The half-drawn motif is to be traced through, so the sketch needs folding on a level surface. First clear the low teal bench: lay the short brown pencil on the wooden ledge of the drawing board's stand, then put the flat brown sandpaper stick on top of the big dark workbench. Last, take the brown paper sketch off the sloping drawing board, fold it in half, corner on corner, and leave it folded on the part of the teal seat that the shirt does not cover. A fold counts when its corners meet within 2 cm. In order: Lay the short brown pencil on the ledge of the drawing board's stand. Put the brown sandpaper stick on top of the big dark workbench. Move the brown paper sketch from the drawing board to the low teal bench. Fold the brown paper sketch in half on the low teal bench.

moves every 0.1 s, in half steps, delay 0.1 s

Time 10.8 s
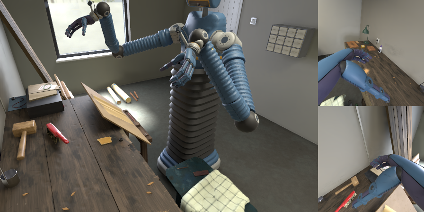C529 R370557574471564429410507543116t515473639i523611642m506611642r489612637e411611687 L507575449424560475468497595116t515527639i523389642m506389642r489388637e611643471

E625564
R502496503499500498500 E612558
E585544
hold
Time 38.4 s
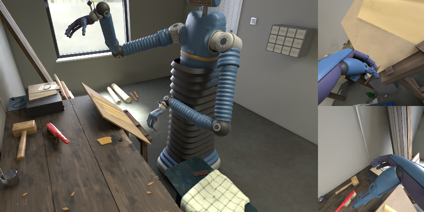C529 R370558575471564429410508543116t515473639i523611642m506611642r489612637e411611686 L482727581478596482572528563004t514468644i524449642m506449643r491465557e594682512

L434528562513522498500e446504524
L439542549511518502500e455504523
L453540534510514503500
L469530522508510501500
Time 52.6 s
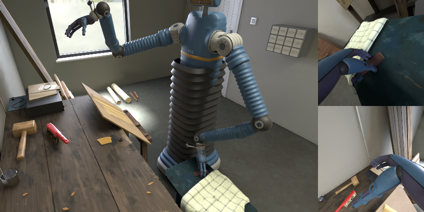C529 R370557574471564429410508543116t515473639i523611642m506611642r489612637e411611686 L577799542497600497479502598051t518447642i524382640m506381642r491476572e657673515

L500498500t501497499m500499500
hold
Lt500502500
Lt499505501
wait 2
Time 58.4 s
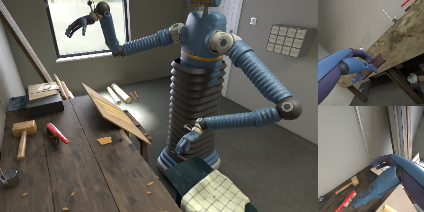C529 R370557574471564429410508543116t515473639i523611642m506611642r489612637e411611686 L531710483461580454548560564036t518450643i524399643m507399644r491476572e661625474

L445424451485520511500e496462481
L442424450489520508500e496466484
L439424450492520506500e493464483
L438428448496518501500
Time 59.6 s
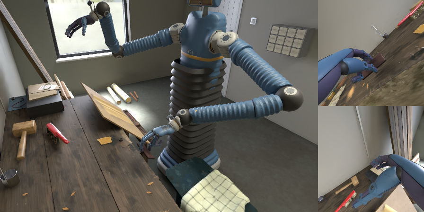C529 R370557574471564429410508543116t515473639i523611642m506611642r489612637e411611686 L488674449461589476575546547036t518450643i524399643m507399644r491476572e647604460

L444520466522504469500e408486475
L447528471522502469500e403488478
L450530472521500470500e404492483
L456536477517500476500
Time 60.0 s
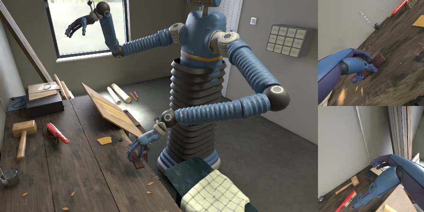C529 R370557574471564429410508543116t515473639i523611642m506611642r489612637e411611687 L477680442482598492584519551036t518450643i524399643m507399644r491476572e629601455

L468536483513500481500
L484532492507500490500
L494526499
L501514502
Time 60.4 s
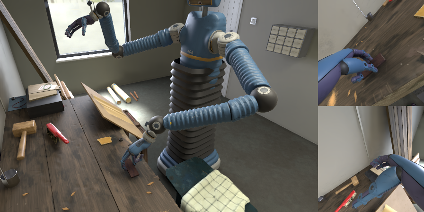C529 R370557574471564429410508543116t515473639i523611642m506611642r489612637e411611687 L472688439494600501585505552036t518450643i524399643m507399644r491476572e615602454

L502502503
hold
hold
hold
hold
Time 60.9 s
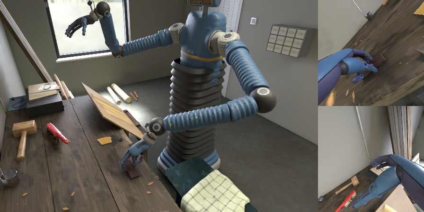C529 R370557574471564429410508543116t515473639i523611642m506611642r489612637e411611687 L472690439493600501585505552036t518450643i524399643m507399644r491476572e615603454

L502494503
hold
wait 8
L500502503
L500506503
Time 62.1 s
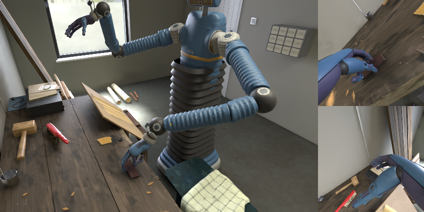C529 R370557574471564429410508543116t515473639i523611642m506611642r489612637e411611687 L472690439493600501585505552036t518450643i524399643m507399644r491476572e615603454

L502508503
L501506502
L501496502t499498500
Lt499497500
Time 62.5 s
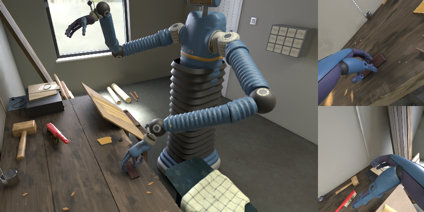C529 R370557574471564429410508543116t515473639i523611642m506611642r489612637e411611687 L472691439493600501585506552036t518450642i524399643m507398644r491476572e615604454

Lt498496500
Li500503500m500505500
Lm500504500
Lt499493498
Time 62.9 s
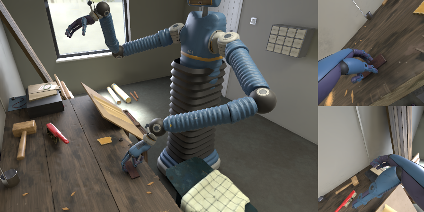C529 R370557574471564429410508543116t515473639i523611642m506611642r489612637e411611687 L472691439493600501585506552037t517453644i524401643m507400644r491476572e615604454

Lt498498499i500498500m500499500
Lt497500500i499495500m500492500
Lt498500500i499494499
Lt500500501i499494499m500492499
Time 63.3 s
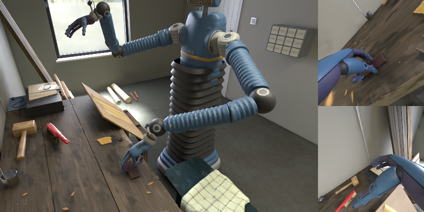C529 R370557574471564429410508543116t515473639i523611642m506611642r489612637e411611687 L472691439493600501585506552040t516452643i524398643m507397644r491476572e615604454

L501498502t502500501i500497500m500495500
Lt503501500m500498500
Lt504501500i501500501
Lt505501500i501499500m500502500
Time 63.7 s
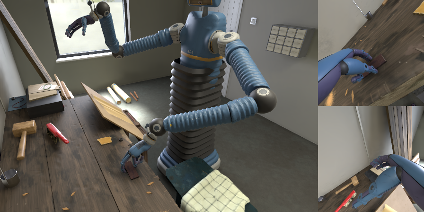C529 R370557574471564429410508543116t515473639i523611642m506611642r489612637e411611687 L472691439493600501585506552047t516453644i523393643m507389644r491476572e615604454

Li501498500
Lt502501500i500497500
Lt498500500i500498500
Lt495500500
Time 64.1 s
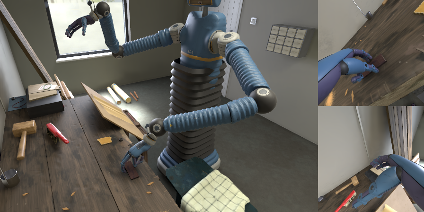C529 R370557574471564429410508543116t515473639i523611642m506611642r489612637e411611687 L472691439493600501585506552047t520453644i524390643m507391644r491476572e615604454

Lt494500500
Lt494500500
L502488503
L503470508497500502500t498500500
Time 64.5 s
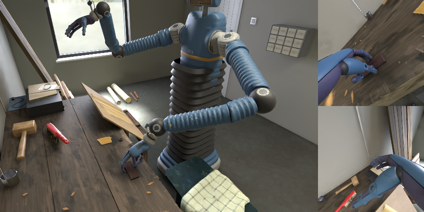C529 R370557574471564429410508543116t515473639i523611642m506611642r489612637e411611687 L472691440493600501585505552046t514452644i524390643m507391644r491476572e615604454

L498446514490500507500t502500500
L492430523485500513500t503500500m500499499
L489432525485500513500t503501500i499499499
L491450521488500511500m499498499
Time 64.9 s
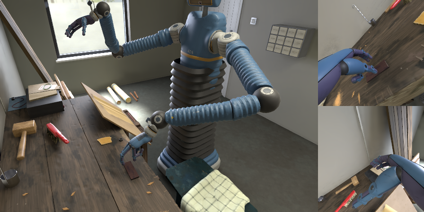C529 R370557574471564429410508543116t515473639i523611642m506611642r489612637e411611687 L471680442487599493585515551047t515452644i524390643m507391643r491476572e618603454

L494470512493500507500t501500500
L499488506
L500494503
hold
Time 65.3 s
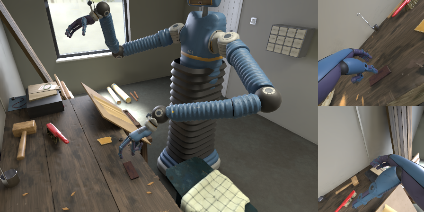C529 R370557574471564429410508543116t515473639i523611642m506611642r489612637e411611687 L469675444483598489584521551049t516453644i523389642m506389642r491476572e620603454

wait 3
L501496502
hold
hold
R513516511504496505500 L491486519498500501500t498536500i501504500m501503499r500492499e486498498
R523536518508492511500 L480472537496500505500i501507500m501507499
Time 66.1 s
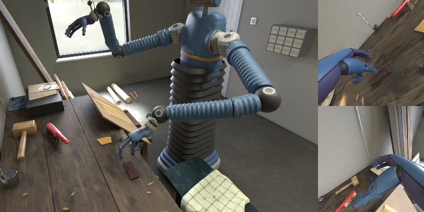C529 R370558574471564429410507543116t515473639i523611642m506611642r489612637e411611687 L469675444483598489584521551049t516453644i523389642m506389642r491476572e620603454

R534560527513488515500 L465458557496500508500i500510500m500510500
R543572533516486518500e523532577 L457450570494500509500i500510500m500511500
R552584534518484522500e528534591 L450444578494500509500i500511500m500511500
R552586534519484523500e531528591 L450442578493500510500i500511500m500511500
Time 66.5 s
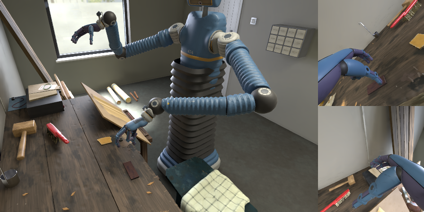C529 R378572580469567433407492535116t515473639i523611642m506611642r489612637e414617699 L461666456477596486583527550071t515488644i524401642m506401642r491468571e615604454

R553590533520482520500e533524590 L451446579493500510500i500511500m500511500
R553588533520482520500e535518590 L450444578493500510500i500511500m500511500
R553588533521482522500e537514589 L450444578494500512500i500511500m500511500
R553586533519484523500e537508586 L451442579494500512500i500511500m500510500
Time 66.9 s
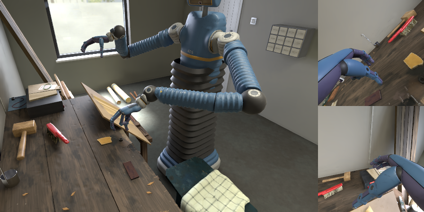C529 R389592587466571439406472520116t515473639i523611642m506611642r489612637e421622719 L450655472470593481580536548057t515488644i524415642m506415642r491468571e604606455

R549588531519484523500e538504584 L451444579494500509500i500511500m500511500
R547592528521482522500e538502576 L450446578494500509500t500499500i499500500m500501500
R540596525521482522500e539500571 L450446578493502510500t501493501i500501500m500501500r500500498
R536600523521482522500e537500562 L450448578494502509500t500501500i500502500m500502500r500501500
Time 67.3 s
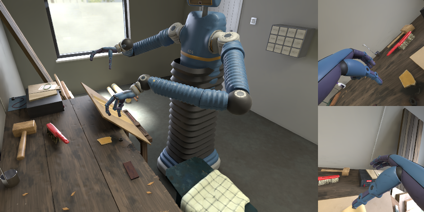C529 R398611593460574445411454503116t515473639i523611642m506611642r489612637e429622737 L438644489463590477577544546048t515487644i523424642m506424642r491468571e590609456

R535598522518482522500e537500555 L446450579496500508500t500499500i500502500m500502500r500501500
R535600522518482522500e535500549 L444458580497500507500t500505499i500504500m500504500r500500501
R538598522518484522500e533502545 L442462581498500504500
R542596524520484520500 L440466580
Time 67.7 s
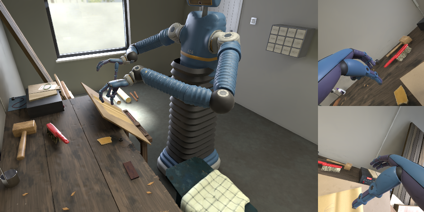C529 R405634598454574450421441485116t515473639i523611642m506611642r489612637e437622750 L426634506458587475575549545045t515487644i523427642m506427642r491469570e572610461

R547592528518484519500 L437474580500500500500e399500541
R552588531517484520500 L437480580500500497500e399496545
R559584534518484522500 L434486580504500495500e399494551
R563580536518484522500 L431492579507500493500e400496557
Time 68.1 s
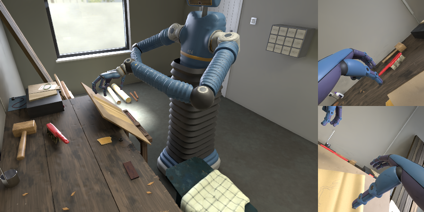C529 R415654605448573455433433468116t515473639i523611642m506611642r489612637e444622759 L412630523460588475576547545044t515488644i523429642m506428642r491469570e551610469

R567580538520484520500 L430502577507500490500e402500563
R568576540520484520500 L429504576506500488500e404500569
R567576538518484522500 L428508574508500487500e409498573
R561580533518484522500 L429512573509500486500e411498579
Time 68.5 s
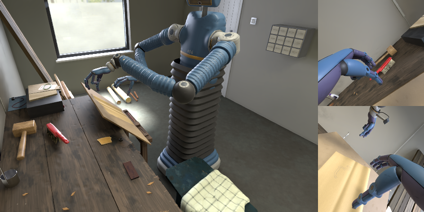C529 R428671614442570458449429451116t515473639i523611642m506611642r489612637e450622765 L396631540468592479579538547044t515488644i523429642m506428642r491469570e531609482

R537590518518484519500 L429514573509500486500e415496581
R508598501515488514500 L428516571509500486500e419496586
R473592483509492509500 L430514567509500486500e423494588
R451578469 L437510563509500486500e434490582
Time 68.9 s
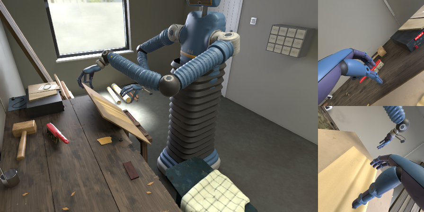C529 R433691616437567460464429439116t515473639i523611642m506611642r489612637e455627767 L381635556479597486583525550044t515488644i523429642m506428642r491469570e513608498

R447564464 L453508548507500490500
R452550468 L470502534504500495500
R466536477 L489498515
R478524484
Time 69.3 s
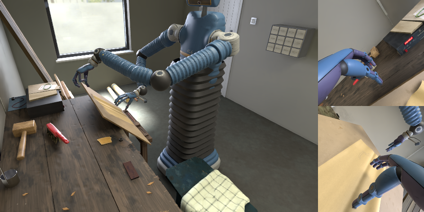C529 R422705610437567460465430438116t515473639i523611642m506611642r489612637e455637760 L372638566486599490584517551044t515488644i523429642m506428642r491469570e502606512

R489510491501500502500
L503496500
hold
hold
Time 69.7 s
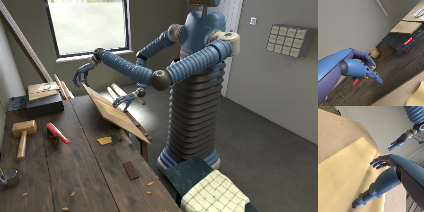C529 R419707608437566460465430438116t515473639i523611642m506611642r489612637e455640757 L372637566486598490584517551044t515488644i523429642m506428642r491469570e502606513

R503496500
hold
R504494499 L503496498
R504492499 L505496496
hold
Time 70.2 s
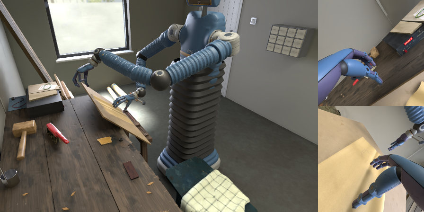C529 R419707608437567460465430438116t515473639i523611642m506611642r489612637e455640757 L372637566486598490584517551044t515488644i523429642m506428642r491469570e502606513

hold
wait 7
R500500497
R496502495
R494504495
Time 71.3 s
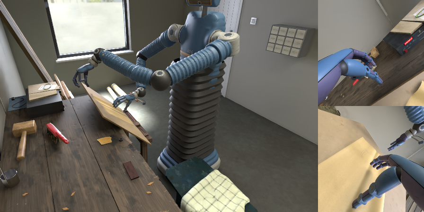C529 R419707608437567460465430438116t515473639i523611642m506611642r489612637e455640757 L372637565486598490584517551044t515488644i523429642m506428642r491469570e502606512

R495504496e494502492
R496504495
R495504496
R495506496
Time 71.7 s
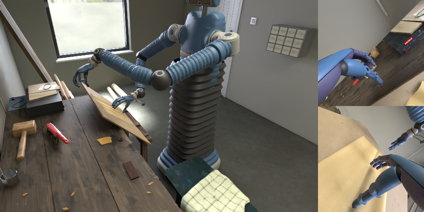C529 R418709607437566460465430438116t515473639i523611642m506611642r489612637e454640756 L372637565486598490584517551044t515488644i523429642m506428642r491469570e502606512

R495504496
R495504494
R495504494
hold
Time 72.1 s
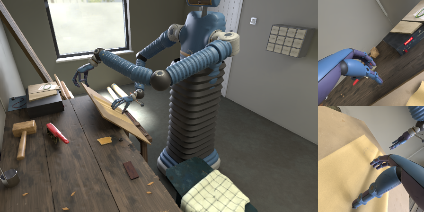C529 R416710606437566460465430438116t515473639i523611642m506611642r489612637e454641755 L372637565486598490584517551044t515488644i523429642m506428642r491469570e502606512

hold
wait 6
R502494499
R493484493497502500500
R481472487496506498500
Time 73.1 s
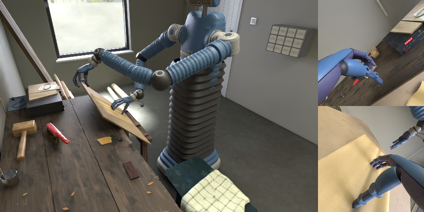C529 R416711606437567460465430438116t515473639i523611642m506611642r489612637e454642754 L372637565486598490584517551044t515488644i523429642m506428642r491469570e502606512

R476464483495506496500
R473458480492508496500
R474458474492510496500
R478458469491512494500
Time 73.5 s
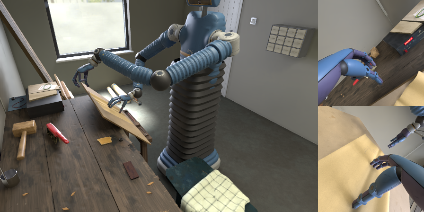C529 R411705603437566460461428442116t515473639i523611642m506611642r489612637e453642753 L372637565486598490584517551044t515488644i523429642m506428642r491469570e502606512

R485460462488514494500
R494464455485516493500
R501468453484518492500
R503472453484518492500
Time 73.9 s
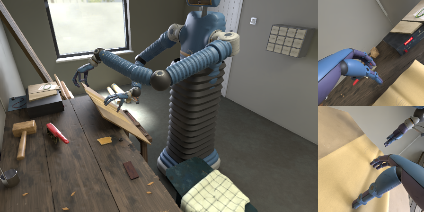C529 R407697595436566461452426453116t515473639i523611642m506611642r489612637e452648746 L372637565486598490584517551044t515488644i523429642m506428642r491469570e502606512

R505478462488514494500
R503484473492508496500
R502490486496504498500
hold
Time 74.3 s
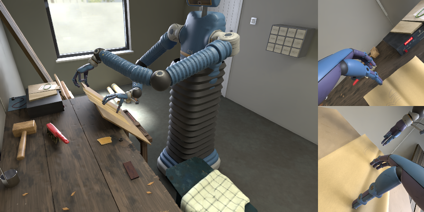C529 R407693587436566461444425465116t515473639i523611642m506611642r489612637e454656738 L372637565486598490584517551044t515488644i523429642m506428642r491469570e502606512

hold
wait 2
R502498499t500501500
hold
hold
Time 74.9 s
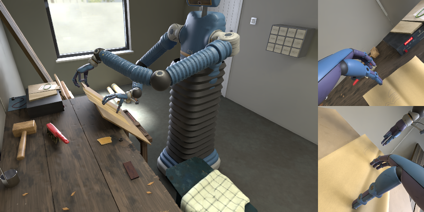C529 R407692586436566461443425466116t515472638i523611642m506611642r489612637e454657737 L372637565486598490584517551044t515488644i523429642m506428642r491469570e502606512

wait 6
Rt500499499
Rt500497499
Rt500496498
Rt500498499
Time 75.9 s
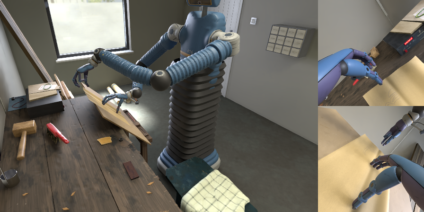C529 R407693586436566461443425466116t515472638i523611642m506611642r489612637e454657737 L372637565486598490584517551044t515488644i523429642m506428642r491469570e502606513

Rt500501500
Rt500503502
Rm500501501
L500502497502500496500
Rt500502501 L496512495506500491500
